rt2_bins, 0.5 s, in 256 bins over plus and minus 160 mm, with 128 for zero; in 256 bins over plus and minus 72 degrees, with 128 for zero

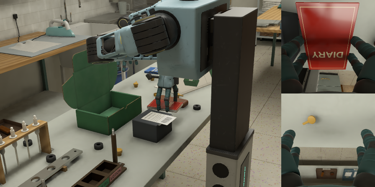R 551 -374 134, 0 0 -100, -4 100 0, 112, tips 19 -66 131, 19 66 131, -19 66 131, -19 -66 131. L 203 -130 77, 0 -1 -100, 10 -99 1, 79, tips 19 46 131, 19 -49 131, -19 -49 131, -19 47 131. Base. Camera -419 1114 662, 48 -80 -36, -86 -50 -4

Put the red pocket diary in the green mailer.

0 128 128 128 128 128 128 0 128 128 128 128 128 128 128 128 128 128 128 128 187 163 161 128 128 178 109 128 128 128 128 128 128 128 128 128 128 128 128 128 128 128
